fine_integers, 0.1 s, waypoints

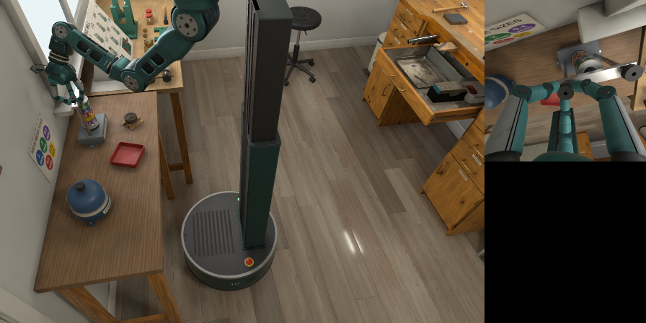R 557 -166 233, 1 -1 -100, -68 -73 0, 21, tips 0 -19 151, 17 10 152, -16 9 152. Base. Camera 83 871 1048, -10 -63 -77, -99 13 2
55688,-16649,23310,29165,-11452,239,2081,0,-1893,15139,1664,961,15182,-1557,899,15160,0,0,0

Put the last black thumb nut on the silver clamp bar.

55688,-16649,22910,29228,-11451,60,658,100,-593,14538,-130,-236,14090,147,46,14256,-5,0,-4
